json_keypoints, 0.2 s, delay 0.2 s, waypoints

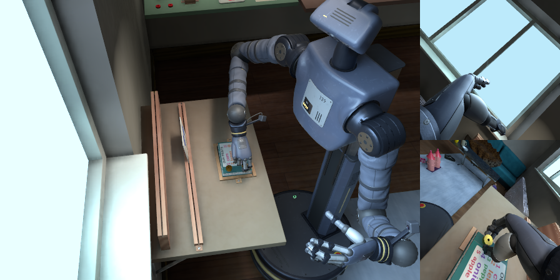R 307 -135 51, 0 0 -100, 25 97 0, 18, tips 15 30 124, 24 64 125, 6 63 125, -10 43 55, -22 42 50. L 392 380 444, 48 -87 13, -83 -50 -26, 96, tips 15 12 123, 21 -106 124, 4 -106 125, -13 -107 122, -28 -104 102. Camera 826 687 1313, -27 -60 -75, -90 43 -2
{"right": {"points": [307.4, -134.7, 171.3, 302.2, -153.0, 51.3, 311.9, -116.1, 51.3], "thumb": [14.8, 30.5, 123.6], "index": [24.4, 64.4, 125.3], "middle": [5.7, 63.0, 124.9], "ring": [-9.9, 43.3, 55.5], "little": [-21.8, 41.7, 50.5]}, "left": {"points": [334.1, 484.3, 428.3, 343.9, 351.4, 428.5, 439.9, 409.2, 458.6], "thumb": [15.0, 12.0, 123.1], "index": [21.1, -105.6, 124.2], "middle": [3.9, -106.2, 125.3], "ring": [-12.6, -106.9, 121.5], "little": [-28.2, -104.4, 102.2]}}

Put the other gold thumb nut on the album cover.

{"right": {"points": [307.1, -134.6, 167.7, 303.9, -145.6, 47.7, 309.8, -123.2, 47.7], "thumb": [16.6, 42.3, 120.1], "index": [22.3, 55.9, 123.2], "middle": [6.6, 60.2, 124.5], "ring": [-10.3, 42.7, 55.6], "little": [-21.0, 40.7, 51.3]}, "left": {"points": [334.4, 484.6, 428.7, 343.9, 351.7, 428.9, 440.0, 409.2, 459.0]}}
